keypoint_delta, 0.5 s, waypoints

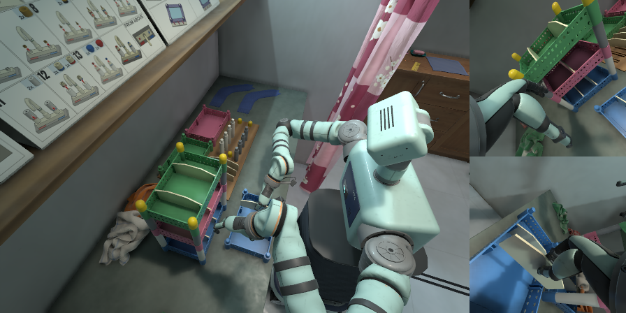R 123 825 441, -24 97 6, -45 -5 -89, 0, tips 12 31 105, 20 42 106, 5 45 105. L 20 631 250, 0 100 1, 97 0 -26, 81, tips 13 10 103, 20 -89 104, 6 -90 105. Base. Camera 935, 2 76 65, 100 -3 0

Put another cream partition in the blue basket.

R504512501496499497496499497t503512496i499497498m500496498 L500500500t500500500i500500500m500500500
